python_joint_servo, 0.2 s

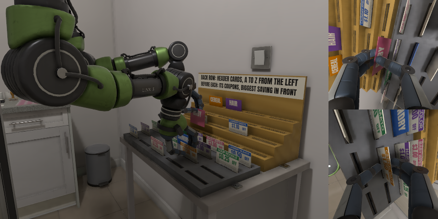R joints -18 -12 102 12 -94 18, 427 -89 33, 53 14 -83, 85 -10 52, 20, tips 0 -12 146, 12 24 146, -12 24 146. L joints -22 10 93 12 -107 24, 552 19 125, 53 -15 -84, -85 -9 -52, 0, tips 0 -7 135, 12 -18 147, -12 -19 146. Torso joints 791. Base. Camera 23 -637 305, 50 84 -20, 86 -51 -1
right.servo_j([-0.314, -0.210, 1.778, 0.210, -1.644, 0.316])
right.gripper.move(0.020)
right.move_thumb(0.000, -0.012, 0.146)
right.move_index(0.012, 0.024, 0.146)
right.move_middle(-0.012, 0.024, 0.146)
left.servo_j([-0.376, 0.171, 1.631, 0.218, -1.863, 0.416])
left.gripper.move(0.000)
left.move_thumb(0.000, -0.007, 0.135)
left.move_index(0.012, -0.018, 0.147)
left.move_middle(-0.012, -0.019, 0.146)
torso.move(0.791)
base.move(0.000, 0.000, 0.000)

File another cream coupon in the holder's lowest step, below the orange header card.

right.gripper.move(0.010)
right.move_thumb(0.000, -0.003, 0.143)
right.move_index(0.012, 0.020, 0.146)
right.move_middle(-0.012, 0.019, 0.146)
left.servo_j([-0.376, 0.171, 1.629, 0.218, -1.861, 0.416])
left.move_thumb(0.000, -0.009, 0.134)
left.move_index(0.012, -0.014, 0.145)
left.move_middle(-0.012, -0.016, 0.145)
